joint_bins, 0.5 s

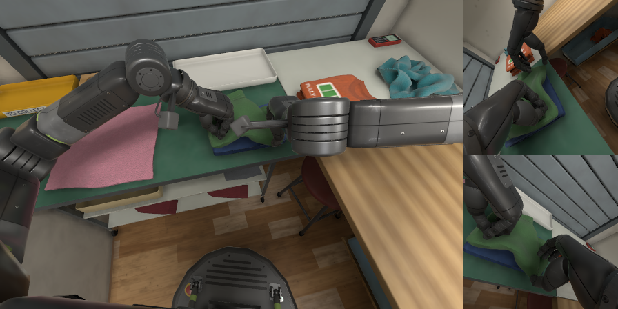R joints 99 35 -93 131 -137 89 -88, 450 -63 870, 14 1 -99, 99 10 14, 42, tips 15 18 125, 21 75 126, 4 75 125, -12 76 121, -28 78 109. L joints 69 40 -56 114 79 -74 -7, 445 71 852, 0 0 -100, -32 95 0, 0, tips 14 -47 122, 22 -50 126, 7 -51 125, -12 -47 122, -28 -49 109. Torso joints 191. Base. Head 5 50. Camera 142 7 1258, 52 5 -86, 8 -100 -1

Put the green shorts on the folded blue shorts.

124 127 123 131 115 131 135 112 128 128 128 128 128 128 128 128 128 128 128 128 128 128 128 128 128 128 128 128 128 128 0 128 128 128 128 128 128 128 128 128 128 128 128 128 128 128 128 128 128 128 128 128
